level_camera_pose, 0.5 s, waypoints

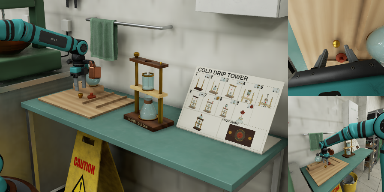R -352 609 2018, 1 100 0, 47 0 88, 53. Camera 1466, 0 31 95, 100 0 0
R412652755501600500547500588053

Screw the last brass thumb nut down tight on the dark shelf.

R411663756500600500545500589053
